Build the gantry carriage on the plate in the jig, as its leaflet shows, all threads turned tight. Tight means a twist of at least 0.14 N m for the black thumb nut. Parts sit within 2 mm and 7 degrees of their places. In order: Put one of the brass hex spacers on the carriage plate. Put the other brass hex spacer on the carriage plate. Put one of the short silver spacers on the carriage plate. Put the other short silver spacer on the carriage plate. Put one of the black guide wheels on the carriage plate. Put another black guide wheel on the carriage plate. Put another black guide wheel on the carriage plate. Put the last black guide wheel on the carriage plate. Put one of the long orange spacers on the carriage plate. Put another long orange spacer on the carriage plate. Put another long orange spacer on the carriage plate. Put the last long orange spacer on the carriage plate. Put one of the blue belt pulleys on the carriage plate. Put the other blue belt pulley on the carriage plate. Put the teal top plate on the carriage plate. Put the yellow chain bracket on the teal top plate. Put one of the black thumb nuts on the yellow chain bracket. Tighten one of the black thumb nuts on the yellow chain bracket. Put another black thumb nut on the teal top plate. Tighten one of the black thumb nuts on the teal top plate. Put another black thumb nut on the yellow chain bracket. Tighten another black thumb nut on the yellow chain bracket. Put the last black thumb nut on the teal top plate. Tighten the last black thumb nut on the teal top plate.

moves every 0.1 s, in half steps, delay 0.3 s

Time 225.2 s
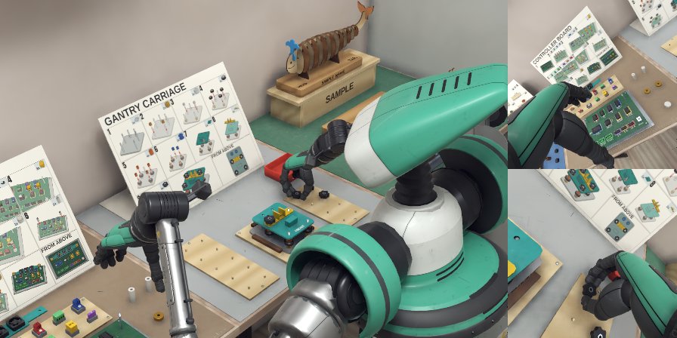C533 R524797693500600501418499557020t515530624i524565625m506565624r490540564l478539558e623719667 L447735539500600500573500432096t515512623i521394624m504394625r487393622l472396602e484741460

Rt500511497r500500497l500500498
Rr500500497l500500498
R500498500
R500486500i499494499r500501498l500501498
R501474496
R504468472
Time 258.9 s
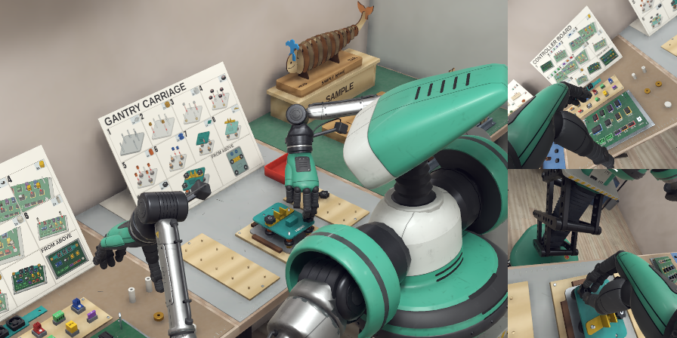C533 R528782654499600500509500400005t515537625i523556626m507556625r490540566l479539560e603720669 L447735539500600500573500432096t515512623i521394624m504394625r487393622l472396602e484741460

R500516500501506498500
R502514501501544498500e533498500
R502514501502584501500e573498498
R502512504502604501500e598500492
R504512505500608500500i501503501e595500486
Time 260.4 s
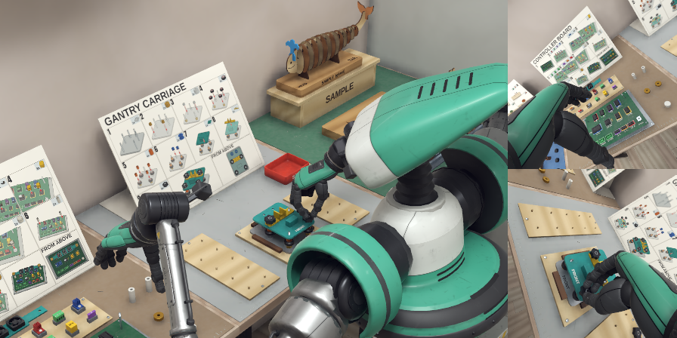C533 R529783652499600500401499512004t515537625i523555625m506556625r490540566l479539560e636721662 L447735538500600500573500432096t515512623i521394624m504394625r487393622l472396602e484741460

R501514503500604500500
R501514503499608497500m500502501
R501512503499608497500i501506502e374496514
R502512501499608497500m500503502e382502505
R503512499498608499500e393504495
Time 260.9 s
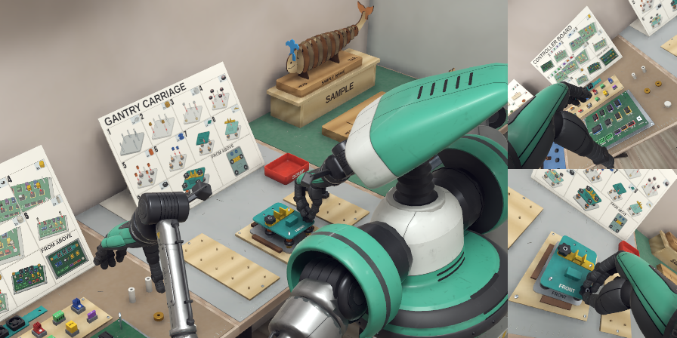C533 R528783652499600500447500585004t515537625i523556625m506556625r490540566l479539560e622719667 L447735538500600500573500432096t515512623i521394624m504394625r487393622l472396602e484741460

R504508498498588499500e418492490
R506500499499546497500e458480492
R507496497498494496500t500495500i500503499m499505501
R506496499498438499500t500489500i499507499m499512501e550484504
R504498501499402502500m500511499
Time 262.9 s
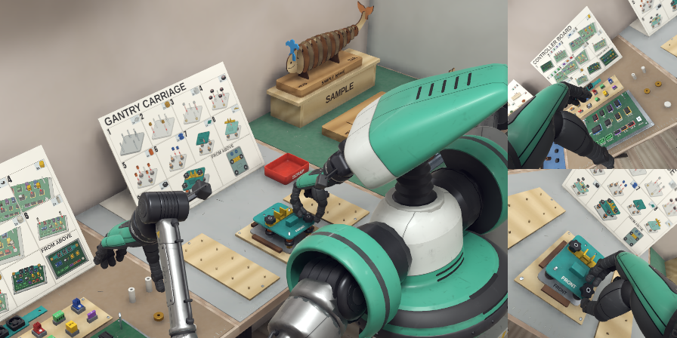C533 R529785653500600499420500560027t515526624i523568626m507568625r490540566l479539560e628719665 L447735539500600500573500432096t515512623i521394624m504394625r487393622l472396602e484741460

Rt501511497i499494498m499495498r500500499l500500499
Rt502523492i498489496m499490495r500500497l501500497
R501502498501504498500t503531487i498486494m499487493
R500500500503522499500r500500497l501501497
R500502500500542500500t503530488i498483494m500486494r500500497l501500497
R499502502500552500500l500500498
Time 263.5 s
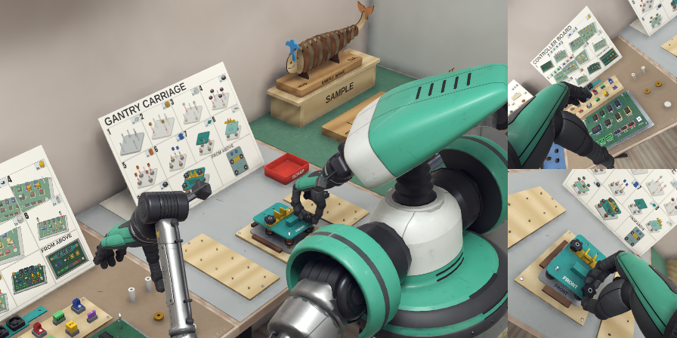C533 R529786653500600499420500560019t515529624i523563626m506563625r490540565l479539558e628719665 L447735539500600500573500432096t515512623i521394624m504394625r487393622l472396602e484741460

R499502502500556500500t506530488m499484493r500500497l500500498e440490511
R500502500500556500500t509529488i496487495m499485493l500500498
R502502501500554500500t511528489i496488496r500501497l500501498
R502500501498554499500t512527490i497489496m499486494l500501498e437494502
R502502501499554497500t513526490
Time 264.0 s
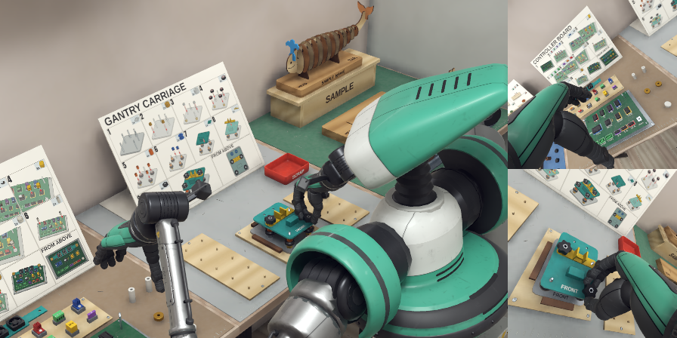C533 R528786653499600500447500585016t509531624i525560625m507564625r490540560l479539554e617718668 L447735538500600500573500432096t515512623i521394624m504394625r487393622l472396602e484741460

R502502501499556497500r499501499l500501499
R503502499500556500500t514525491l500501499
R503502499500556500500t516525491i497490496r500501499e453504496
R503502499498552499500t513519494i497492497m500489495
R500502500498532499500t505506499i499496499m500498499
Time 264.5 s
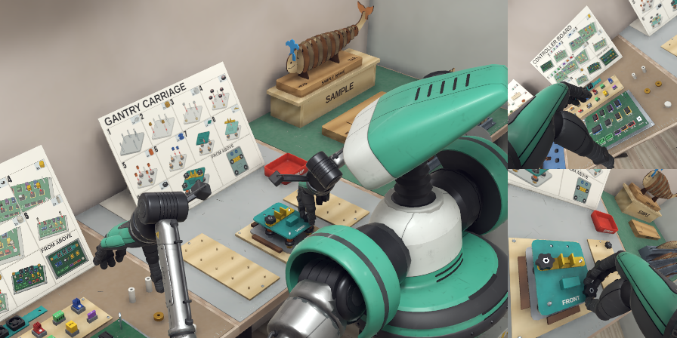C533 R528786653500600500495500600016t508531623i525560625m506564625r490541557l478541552e601717668 L447735538500600500573500432096t515512623i521394624m504394625r487393622l472396602e484741461

R498502499500512500500t500499500i500499500m500503501r500500501
Rt501498500i500501500m500503501l500500501
Rt502498500m500503500
R500502500t502498500i500502500m500503500
Rt503495500i500505500m500505500r500499501l500499501
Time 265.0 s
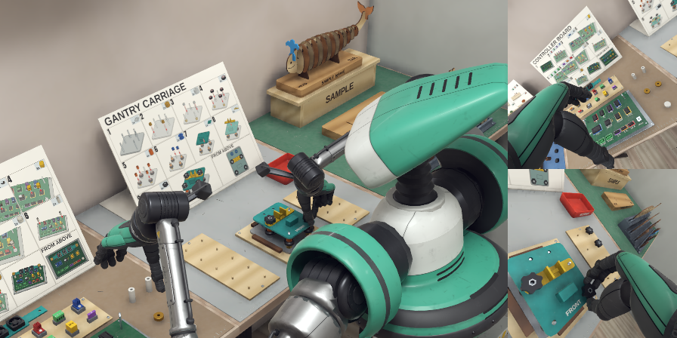C533 R529787653500600500530500596017t505531623i526561625m506563625r490542556l478541551e593718667 L447735539500600500573500432096t515512623i521394624m504394625r487393622l472396602e484741460

Rt506495501i499506500m500503500r500500503
Rt506498501i499507501m500501500r500499504l501498503
Rt505500501i498506501m500499500l501498504
Rt504501501l501499506
Rt505501501i499504501r500500502
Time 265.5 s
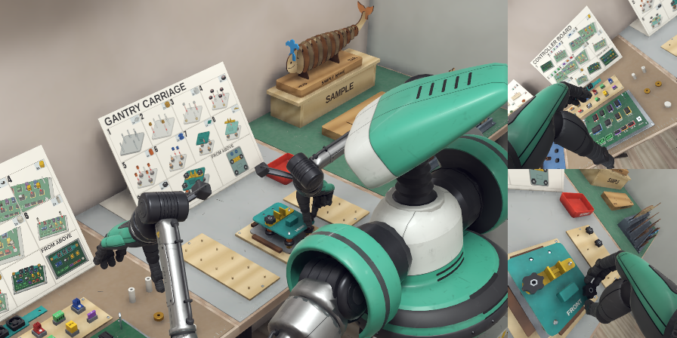C533 R528787653500600500530500595027t509525623i525565625m506569625r490541559l478541553e593718667 L447735538500600500573500432096t515512623i521394624m504394625r487393622l472396602e484741460

hold
Rt506502500r500500502
R499500502i501500500r500500502
R499498502500498500500i501498499
R499498502500464500500t505503499i500497499r500500502
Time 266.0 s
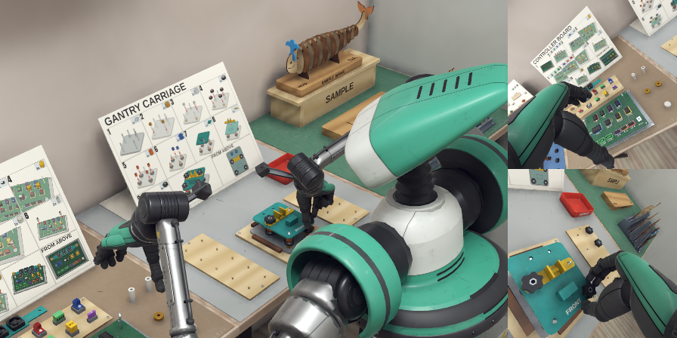C533 R529787652500600500530500596030t513524625i523570626m506568625r490540563l479539559e593718667 L447735538500600500573500432096t515512623i521394624m504394625r487393622l472396602e484741460

R499498502499420502500t505503499i500498500e568486506
R500498500499398502500t504503499i500497500
R499498497499392502500t500501500i501498500
R493498496499388502500t497504499i502495499m500498499e619510489
R488498492499390502500t497508498i503492498m500495498r500500497l500500498e612508482
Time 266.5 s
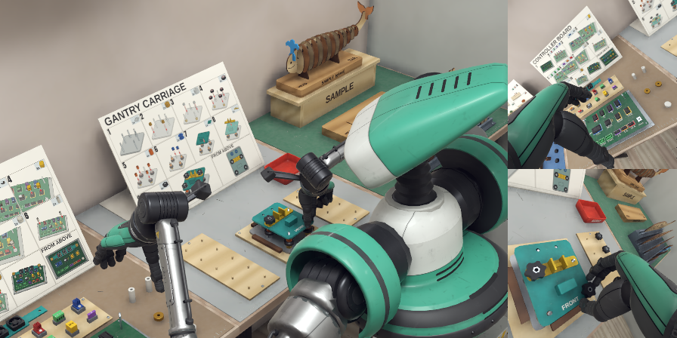C533 R529787653500600500502500600029t517526624i523572626m506568625r490540566l479539559e600717668 L447735539500600500573500432096t515512623i521394624m504394625r487393622l472396602e484741460

R485498486498422503500t499516496i503489498m500492498l500500497
R484502480498464503500t501523492i503485497m500489496r500500497
R486506474497486501500t502521492i503485497m500489496r500500497l501501497
Rt502514494i503486497m500491497
Ri503487496m500493498r499500497l501501498
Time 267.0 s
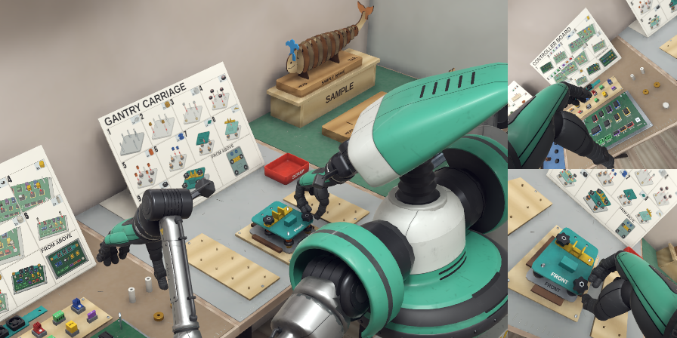C533 R531785656500600502424499565017t516535622i518569625m506564624r491540564l479539558e628719665 L448734540500600500573500432096t515512623i521394624m504394625r487393622l472396602e484741461

Rt500503500i503488497r499500497l500500498
Rt499496503i504491498m500498500l500500498
Rt498489505i505495500m500502502r500501497l500500498
Rt497483507i506498501m500505504l500501498
Ri505498501
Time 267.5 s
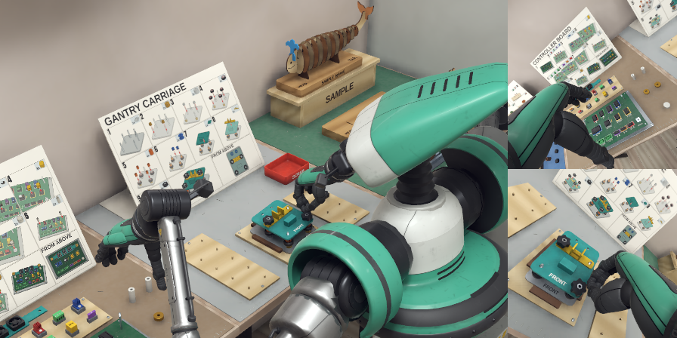C533 R530785657499600503422497563000t518554616i518563624m506554621r490540559l479540554e629719665 L448735539500600499573500432096t515512623i521394624m504394625r487393622l472396602e484741460

Rt499499501i504494499m500499500r500501501l500500501
Rt502514495i503488497m500493497
Rt502517493i503486496m500492496r500501500l500501500
Rt501510496i503488497m500495498r500501499
Rt500502499i503490498m500498499r500501498l500501498
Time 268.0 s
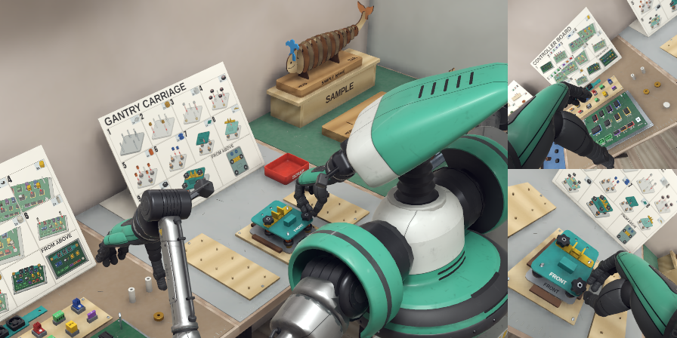C533 R530785657499600503423497563008t515539623i519565625m506557624r490541557l478541552e629719665 L448735539500600499573500432096t515512623i521394624m504394625r487393622l472396602e484741460

R490510467494494498500t498492503i504495499m500502501r500501498l500501498
R490512467494512498500t498488505i505497500m501504502
R490514467494536498500t498489504r500500501l501499501
R489514469494550498500t499497501i504494499m500501500r500499503l501498503
R487510472494552498500t501505498i503490498m500497499l501499502e426488514
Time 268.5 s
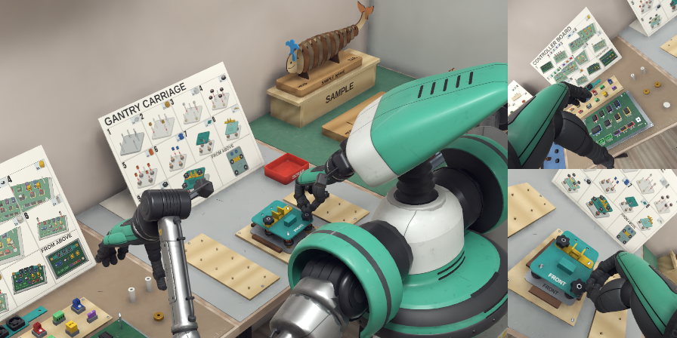C533 R530785657499600503423497564000t517549619i519563625m506553623r490543556l478542551e629719665 L448735539500600499573500432096t515512623i521394624m504394625r487393622l472396602e484741460

R486508474496554499500t503505499i503490498m500497499r499500500e423488512
R486506477497556501500t504503500r499501498l500501499e421494508
R489508481496556499500t505490503i501492499m500504501r500499505l500499505e424500503
R487508484496556499500t508485504i501492499m500505501e426502500
R488506485497538501500t509476504i500498499m500509501
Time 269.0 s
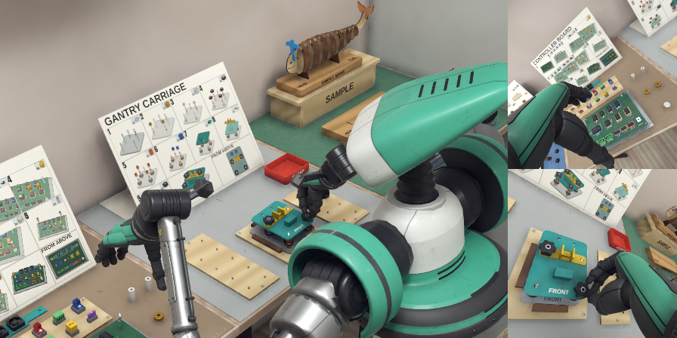C533 R530786655500600501461498592002t510544621i522566626m506555624r490542558l479541553e614717668 L448734539500600500573500432096t515512623i521394624m504394625r487393622l472396602e484741460

R489506488498514499500t511476503i500501498m500509501r500500502
R489504491t515479502r500500502l500500502
Rt510489500m500503500r500500502
Rt500504500i501495498r500499502l501499502
Rt495510500
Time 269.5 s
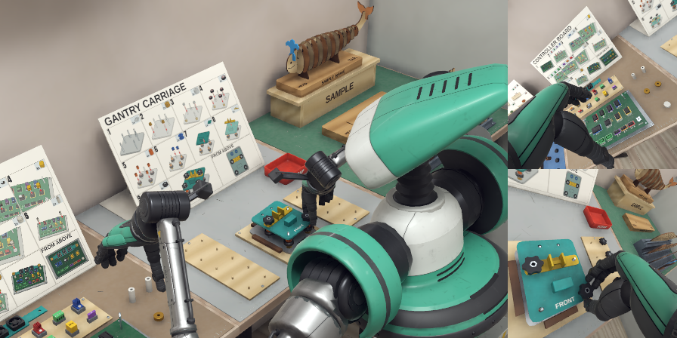C533 R529786653500600500499500600028t513524625i523569626m506565625r490541563l478540557e601717668 L447735539500600500573500432096t515512623i521394624m504394625r487393622l472396602e484741460

Ri501494499
Rt497503499i501498499m500499500
Rt499507498i500496499m500496499r500500499l500500499
Rt500513497i500494499m500493498r500500497l500500497
Rt501513497i499492499m500494498
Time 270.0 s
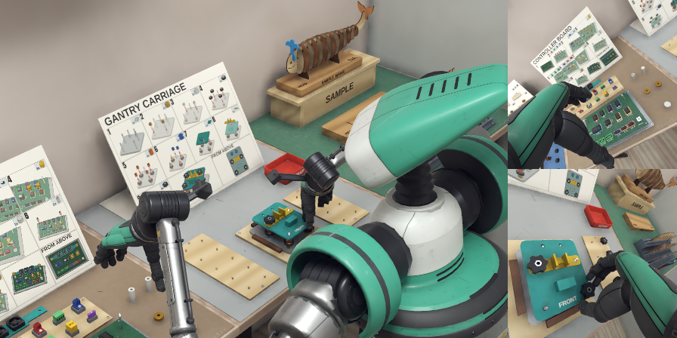C533 R529787653500600500499500600032t516523625i523571625m506568625r490540566l479539560e601717668 L447735539500600500573500432096t515512623i521394624m504394625r487393622l472396602e484741460

Rr500500497l501500497
R497492498t501505499i500494499m499500500r500500497l501501497
R497474498t500498501i501497500m500503501
R501464510499494502500t500499500i500498499m500502500r500500499l500500499
R509476537499480502500t500501500i500501500m501500500r500500501l500499501
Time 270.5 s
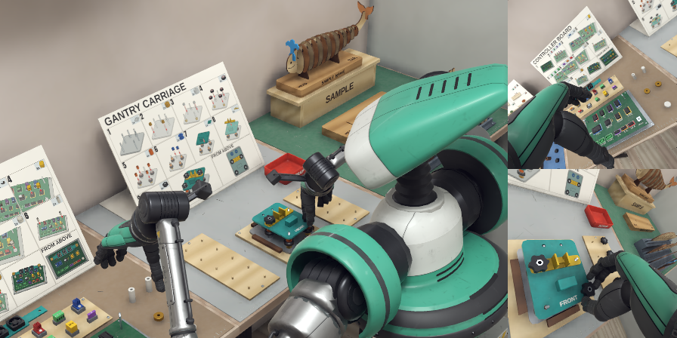C533 R529787653500600500498500600024t515529623i523573626m506562624r490540563l479539557e601717668 L447735539500600500573500432096t515512623i521394624m504394625r487393622l472396602e484741460

R518494557500464500500t500497500i500504500m500505500r500500502l500499502
R522506562500450500500t500496500i500502500r500501503l500499502
R518510560500442500500i500499500m500505501r500501503l500500502e605514485
R518510557500438500500t500498500i500497500m500503501r500500502l500500502e601518477
R517510554502436501500r500500502e590520472
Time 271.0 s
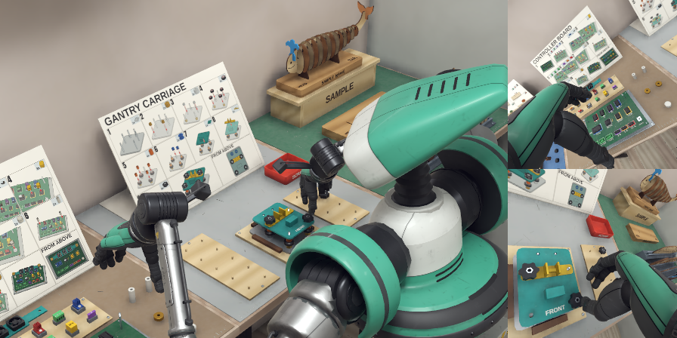C533 R530782659500600499484501599026t515528624i523573625m506565624r490540562l479539556e612716668 L447735538500600500573500432096t515512623i521394624m504394625r487393622l472396602e484741460

R517514554502436501500l500500502
R516512556499436502500t500499500
R518514557497436501500
R518514557500438500500r500500501
R518514557502440501500
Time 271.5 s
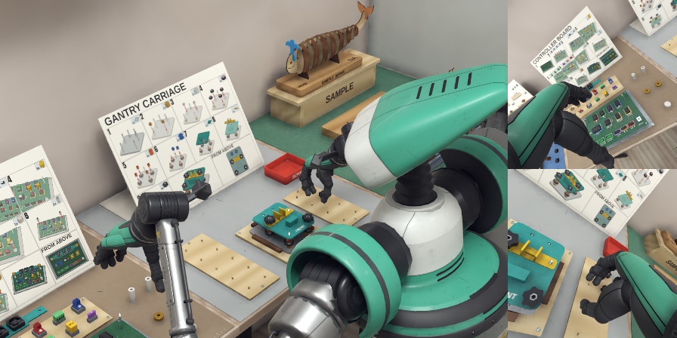C533 R535785675501600500432500574032t515524624i523571625m506570625r491540565l479539559e636721662 L447735538500600500573500432096t515512623i521394624m504394625r487393622l472396602e484741460

R517512554501448503500
R514510545501468503500
R509508530502486501500
R506506513
hold
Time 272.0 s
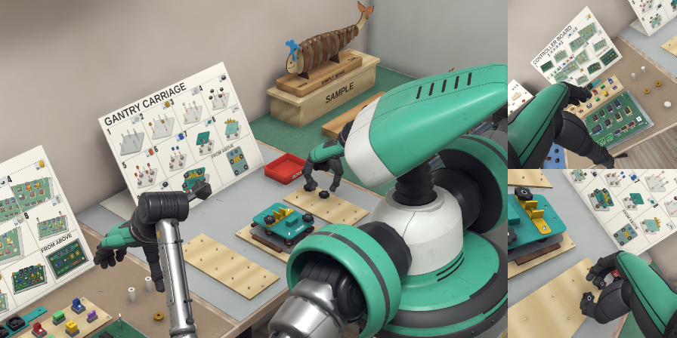C533 R540788690500600500404500527032t515523624i523571625m506570625r491541566l479539560e642724659 L447735539500600500573500432096t515512623i521394624m504394625r487393622l472396602e484741460

hold
hold
hold
R498508499
R498518499
R500526500498500499500
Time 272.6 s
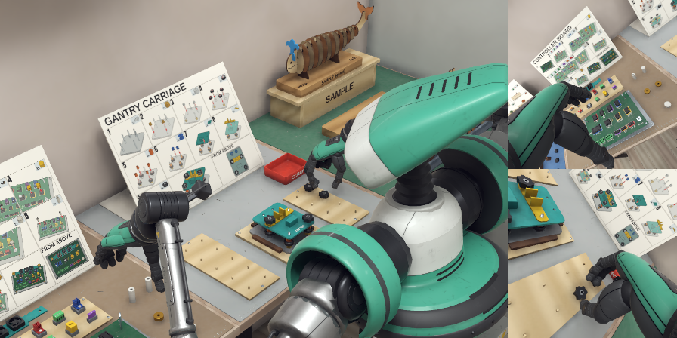C533 R541790694499600501402499521032t515523624i523571625m506570625r491541566l479539560e642724660 L447735539500600500573500432096t515512623i521394624m504394625r487393622l472396602e484741460

R500528500
R500524500
R500516500
R500508500
hold
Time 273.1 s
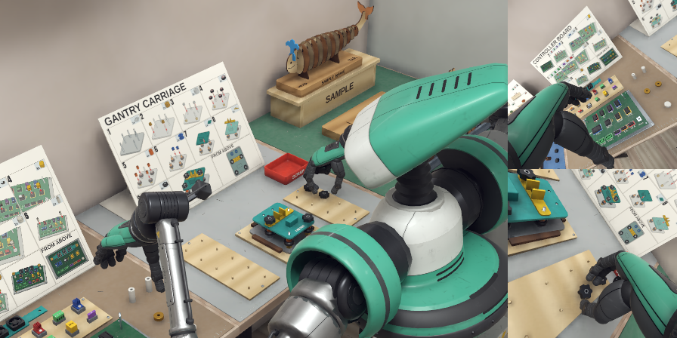C533 R541795694500600500402500521032t515523624i523571625m506570625r491541566l479539560e640725660 L447735539500600500573500432096t515512623i521394624m504394625r487393622l472396602e484741460

hold
Rt500502500i500498500m500497500
Rt500507500i500492500m500492500
Rt500511500i500489500m500490500
Rt500503500i500499500m500499500r500500499
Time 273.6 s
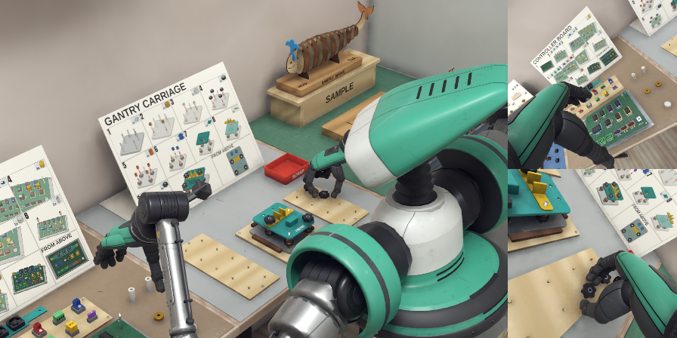C533 R541797694500600500402500521032t515523624i523571625m506570625r491541566l479539560e640725661 L447735538500600500573500432096t515512623i521394624m504394625r487393622l472396602e484741460

Rt501507498i500499499m500498498r500500498l500501498
Rt502513496i499497498m500496497r500500497l501500497
Ri499494498m500494497r499500497l501501497
Rt501511497i499492498m499493498r499500497l501501497
Rr500500497
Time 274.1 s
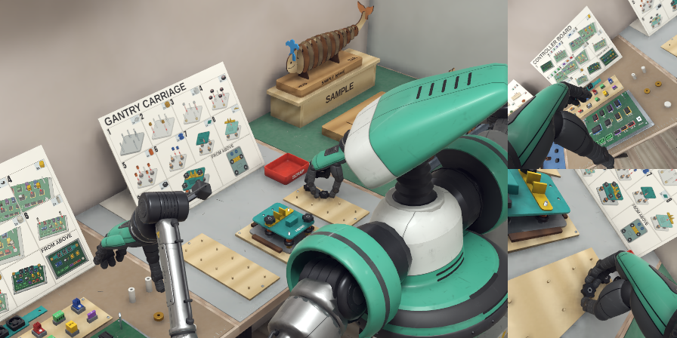C533 R541797694500600500402500521022t515529624i524566625m506565625r491541565l479539559e640725661 L447735539500600500573500432096t515512623i521394624m504394625r487393622l472396602e484741460

Rr500500497l500500498
Rt500512497m500495498r500500497l500500498
R500498500
R500486500r500501497l500501498
R499474497
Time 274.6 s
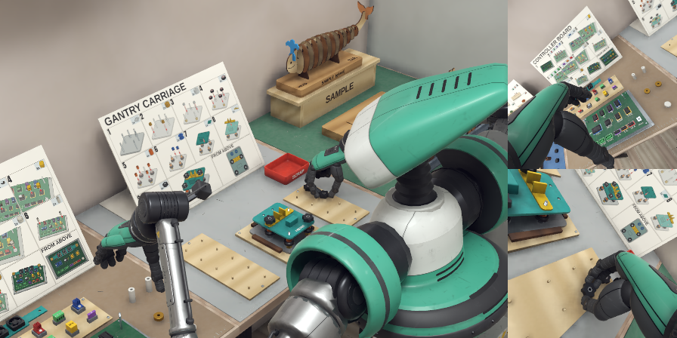C533 R541797694500600500402500521019t515530624i524565625m506563625r490541561l479540555e640725661 L447735539500600500573500432096t515512623i521394624m504394625r487393622l472396602e484741460

R489462483t501508498i499496499m500497499l500501498
R475454465500502500500r500501499
R458458444500506500500l500501499e488486507
R446468429500506500500r500501499e472482513
R440476423500506500500e463480516
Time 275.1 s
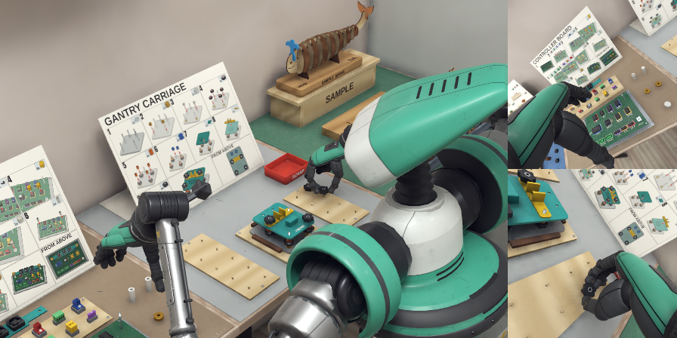C533 R540792693500600500402500521020t515530624i523565625m506564625r490541557l478541552e640724660 L447735539500600500573500432096t515512623i521394624m504394625r487393622l472396602e484741460

R441484421500508500500t501510497i500494498m500495498r499501499e455482518
R447486427500508500500t501511497e456482517
R455490437t501512496i499493498
R464494453t501513496m500494498
R476498468500502500500
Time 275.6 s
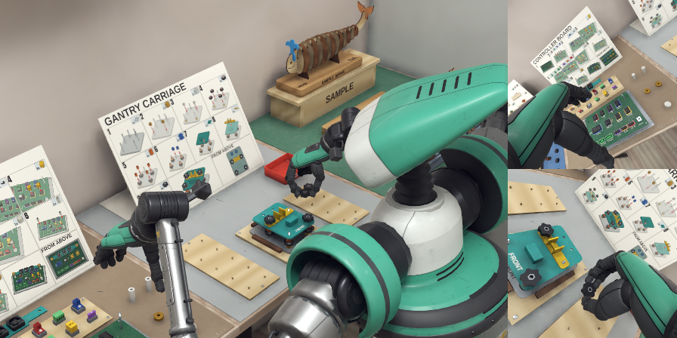C533 R526784674500600500404500527020t515530624i523565625m506564625r490543556l478542551e633720664 L447735539500600500573500432096t515512623i521394624m504394625r487393622l472396602e484741460

R488500482t501510498m500495499
R496500495499500502500t501508498i499495499m500496499
hold
R502498501
hold
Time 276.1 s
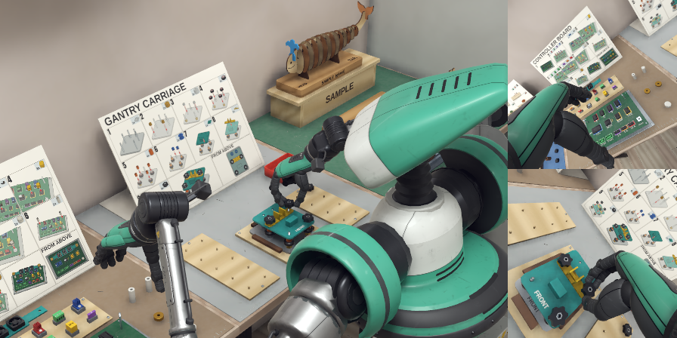C533 R518783663500600501404500530019t515530624i523565625m506564625r489543556l478542551e624718666 L447735539500600500573500432096t515512623i521394624m504394625r487393622l472396602e484741460

hold
R500506500
R500514500500506500500
R500512500501534498500
R501506498501564498500
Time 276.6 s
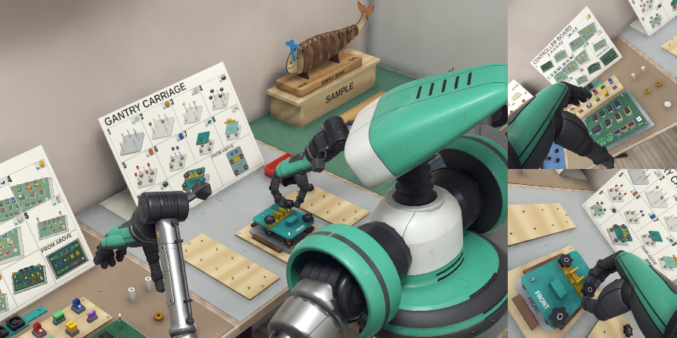C533 R518783663499600500404499529020t515530624i523565625m506564625r489543556l478542551e624718666 L447735539500600500573500432096t515512623i521394624m504394625r487393622l472396602e484741460

R501502498500580500500t502510498i500494499e454490508
R499502497500582500500t502512497i499493498m500495498
R498502499500582500500t502513497i499492498m500494498
R498502499500582500500e421490504
R498500499501582498500t503513496i499493498
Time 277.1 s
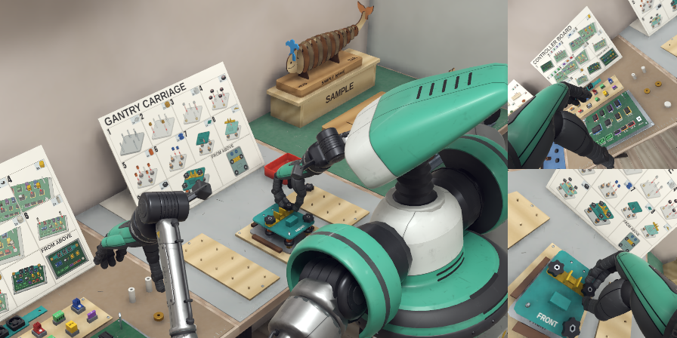C533 R518785663500600500428500570019t514530624i524565625m506563625r489543556l478542551e618717667 L447735538500600500573500432096t515512623i521394624m504394625r487393622l472396602e484741460

R498500499501576498500
R498502499501548498500
R500502500499518497500
R501500498498504499500t505513496
hold
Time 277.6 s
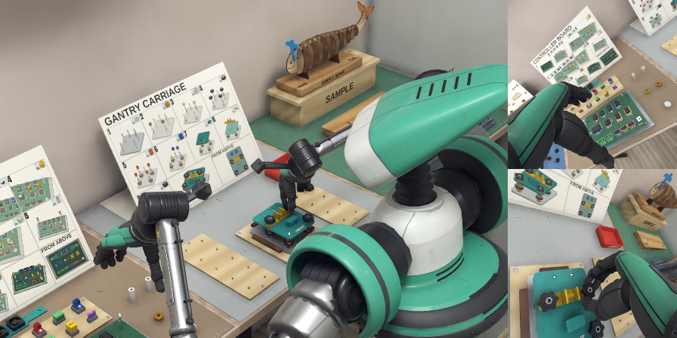C533 R517785663499600500491500600019t513530624i524564625m506563625r489543556l478542551e599716668 L447735538500600500573500432096t515512623i521394624m504394625r487393622l472396602e484741460

Rt504509498i499495499m500497499
R500500500t502507499i499495499
Rt500502500i500498500m500499500
Rt499500500i500500499m500501500
Rt500499500i500501500m500501500
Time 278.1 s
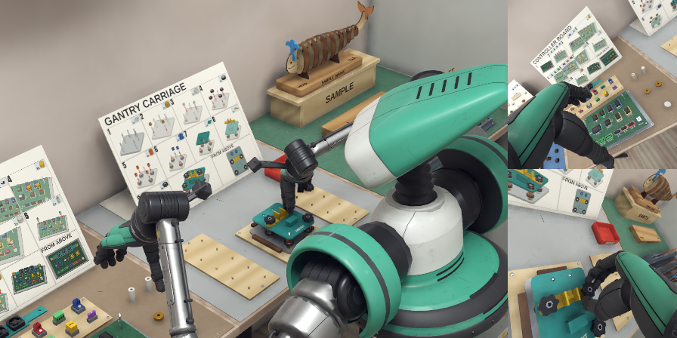C533 R518785663500600500495500600020t515530624i524565625m506563625r489543556l478542551e596716668 L447735539500600500573500432096t515512623i521394624m504394625r487393622l472396602e484741460

Rt500499500i500502500m500502500
Rt500498499i500502500m500502500
Ri500502500m500502500
R500500500i500501500
R500498500t501499501m500502500r500499504l501498502
R500486500t501499501l500499503
R500474500500492500500t501500501i500498500m500497500r501498510l501497508
R500478500500456500500t500506500i500492500m500491500e544486502
R503490499500418500500t500511500i500489500m500489500r500499505l501499505e582492503
R504496501500398500500t501509498i499497499m500497498l500500501e598508499
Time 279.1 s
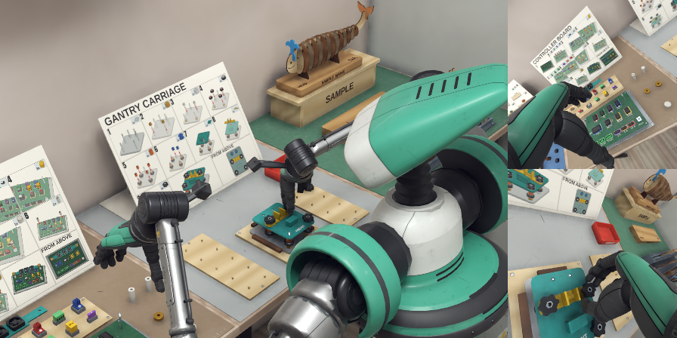C533 R517784663500600499495501600027t515526624i524568625m506568625r490542559l478541553e596716668 L447735539500600500573500432096t515512623i521394624m504394625r487393622l472396602e484741460

R504498501500394500500t501500500i500498500m500498500
R502500501499396502500t500502500i500497500m500498500
R502500501499400502500t500501501i500497500e563508488
R501500503499410502500t500503500i500497500
R501498503499418502500t500507498i499496499m500496499r500500499
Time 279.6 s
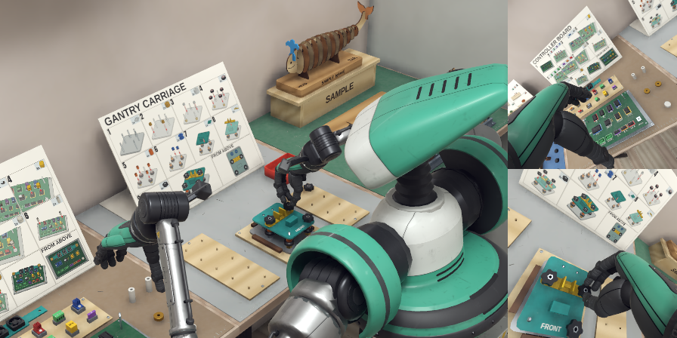C533 R518781663501600500431501572010t515535623i523560625m506559624r490540566l478539559e616716668 L447735539500600500573500432096t515512623i521394624m504394625r487393622l472396602e484741460

R501500503499420502500t500501500i500499500m501500500r500500501
R499498504499420502500t500506498i500498499m500498499r500500499
R498500503499422502500t501511496i499495498m500495498r500500497l501501498
R499500502499416502500t500498501i500501501m500502501r500500501l501500500
R499500502500406500500r500500501
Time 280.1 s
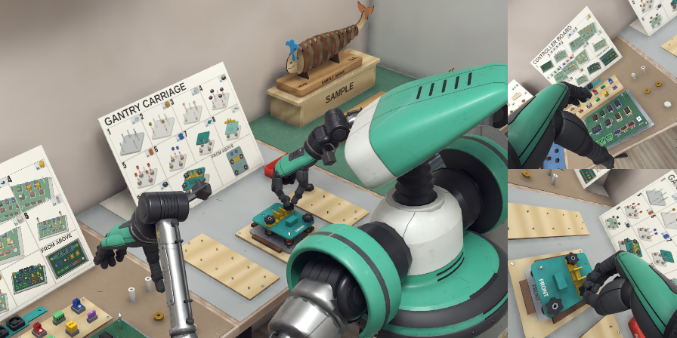C533 R518781663501600501400501498000t515539623i523555625m506554624r490540566l478539559e625718666 L447735538500600500573500432096t515512623i521394624m504394625r487393622l472396602e484741460

R497500501500396500500
R497500501500394500500l500500501
R497500501500394500500
R498500499500394500500e397504493
R498500499500392500500e397494486
